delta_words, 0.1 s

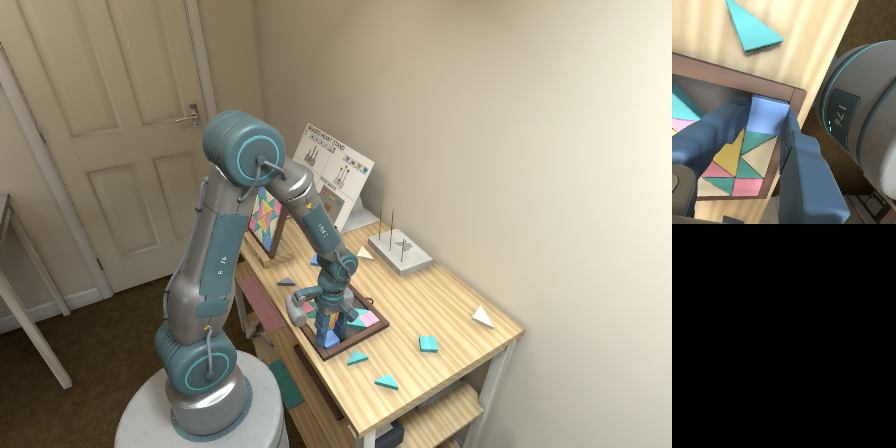R -47 808 676, -17 98 -10, -82 -20 -53, 42. Base. Camera 840, -1 55 84, 100 1 0

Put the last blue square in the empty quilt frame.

R down 4 close 5 B500500500
